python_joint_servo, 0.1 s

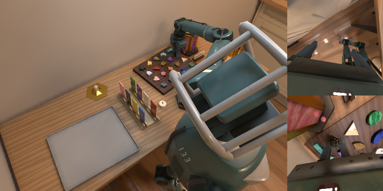R joints 90 115 -108 67 97 -74 101, 107 -750 44, 0 0 -100, -49 87 0, 27. L joints 5 104 9 127 110 -93 38, 311 362 233, 0 0 -100, 0 -100 0, 110. Torso joints 425. Base. Camera 208 295 922, 6 -62 -78, -99 -10 0
right.servo_j([1.569, 2.016, -1.880, 1.169, 1.699, -1.283, 1.758])
right.gripper.move(0.027)
left.servo_j([0.095, 1.817, 0.151, 2.210, 1.915, -1.618, 0.655])
left.gripper.move(0.110)
torso.move(0.425)
base.move(0.000, 0.000, 0.000)

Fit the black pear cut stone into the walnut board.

right.servo_j([1.579, 2.006, -1.909, 1.156, 1.709, -1.264, 1.753])
right.gripper.move(0.000)
left.servo_j([0.088, 1.822, 0.156, 2.210, 1.917, -1.614, 0.655])
